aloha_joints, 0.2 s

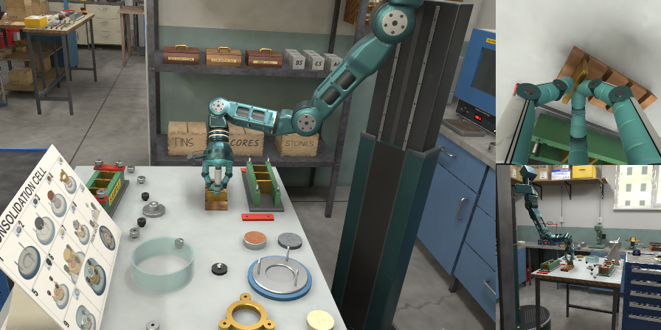R joints 52 26 70 40 -104 83, 402 -294 902, 0 0 -100, -60 -80 0, 2, tips 0 -15 153, 6 3 150, -5 3 151. Torso joints 794. Base. Camera 1155 612 1538, -63 -65 -42, -74 67 7
[0.900, 0.462, 1.216, 0.700, -1.813, 1.446, 0.01, 0.000, -0.015, 0.153, 0.006, 0.003, 0.150, -0.005, 0.003, 0.151, 0.794, 0.000, 0.000, 0.000]

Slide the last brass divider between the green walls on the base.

[0.900, 0.462, 1.227, 0.702, -1.821, 1.453, 0.25, 0.000, 0.018, 0.131, -0.026, -0.016, 0.119, 0.028, -0.016, 0.119, 0.795, 0.000, 0.000, 0.000]
